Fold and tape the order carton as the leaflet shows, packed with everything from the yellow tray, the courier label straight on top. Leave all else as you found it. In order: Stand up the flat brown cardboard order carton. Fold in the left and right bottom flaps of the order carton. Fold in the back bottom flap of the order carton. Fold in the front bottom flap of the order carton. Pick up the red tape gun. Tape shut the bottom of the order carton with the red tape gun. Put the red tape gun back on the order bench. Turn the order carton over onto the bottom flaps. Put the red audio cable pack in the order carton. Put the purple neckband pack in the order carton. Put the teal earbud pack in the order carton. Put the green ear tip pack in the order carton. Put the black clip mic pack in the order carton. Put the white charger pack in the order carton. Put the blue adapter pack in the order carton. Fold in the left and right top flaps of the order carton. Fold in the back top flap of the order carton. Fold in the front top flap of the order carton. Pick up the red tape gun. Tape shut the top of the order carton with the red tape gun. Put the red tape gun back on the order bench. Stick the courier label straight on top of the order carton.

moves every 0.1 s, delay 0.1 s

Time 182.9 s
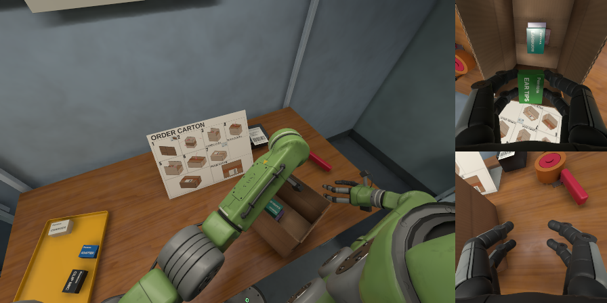C550 R601671346456568559589525538055t518464646i518536647m482536647r482464647e564627266 L533648338499598521428514432037t518526646i518473646m482473646r482526646e479602270

L494549519490502501500
L492551515492501500500
L493552508494500499500
L495549502495499498500
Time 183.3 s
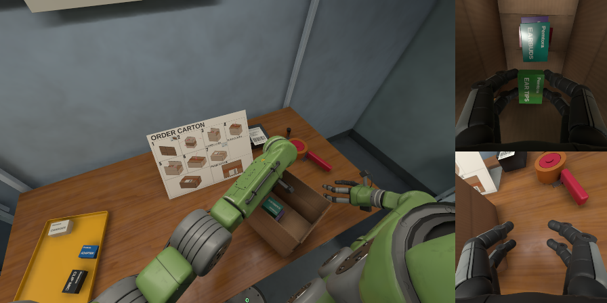C550 R601671346456568559589525538055t518464646i518536647m482536647r482464647e564627266 L532672344498600506427502432037t518526646i518473646m482473646r482526646e484605281

L496542499497499498500
L496533498498499499500
L496527498499499499500
L497524498499499499500
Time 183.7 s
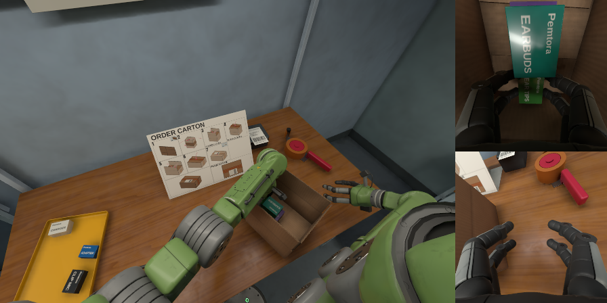C550 R601670346456568559589525538055t518464646i518536647m482536647r482464647e564627266 L531686344499600501428500431037t518526646i518473646m482473646r482526646e484607283

L498518498499500499500
L499507499
hold
hold
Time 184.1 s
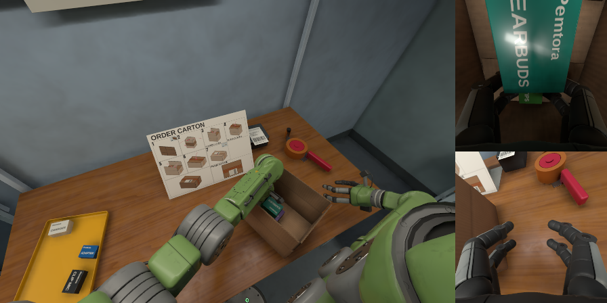C550 R601671346456568559589525538055t518464646i518536647m482536647r482464647e564627266 L530693343500600500428500431037t518526646i518473646m482473646r482526646e485609285

L499499499
hold
Lt500497499i500505499m500505499r500496499
L500500499t500499500i500501500m500501500r500499500
L500497499t500501500i500499500m500499500r500501500
L499491499t500501500i500498500m500498500r500501500
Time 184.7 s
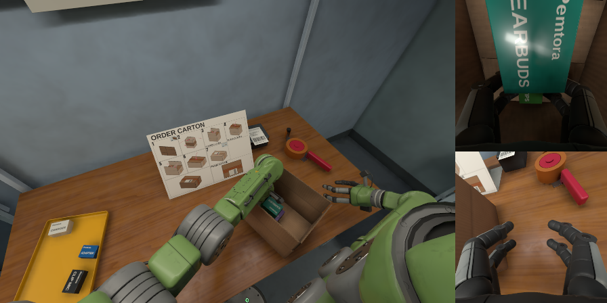C550 R601671346456568559589525538055t518464646i518536647m482536647r482464647e564627266 L530693344500600500428500431039t518527646i518472647m482472646r482527646e485609285

Re501504501 L498478499503500501500t500502500i500498500m500498500r500502500e497502493
L498459500507500503500t500503500i500497500m500497500r500503500e496500486
L499446500510501504500t500505500i500496500m500496500r500505500e497498484
Re501502501 L500442497511502504500e498494483
